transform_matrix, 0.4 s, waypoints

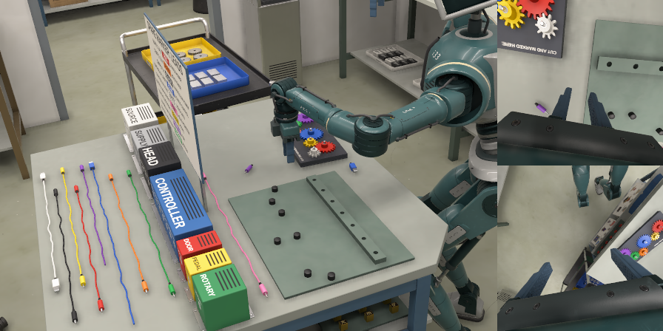R 355 -218 351, 0 0 -100, 0 100 0, 110. L 480 360 88, 0 -1 -100, -55 84 -1, 32. Base. Camera -63 1774 986, 37 -77 -52, -92 -38 -8
right matrix: -1.000 0.001 0.000 0.355 0.001 1.000 0.001 -0.218 0.000 0.001 -1.000 0.351; gripper: 0.110
left matrix: -0.837 -0.547 0.000 0.480 -0.547 0.837 -0.010 0.360 0.005 -0.009 -1.000 0.088; gripper: 0.032
base: 0.000 0.000 0.000

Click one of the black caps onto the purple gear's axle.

right matrix: -1.000 0.000 0.000 0.355 0.000 1.000 0.000 -0.218 0.000 0.000 -1.000 0.351
left matrix: -0.785 -0.620 0.000 0.499 -0.620 0.785 -0.003 0.429 0.002 -0.002 -1.000 0.068
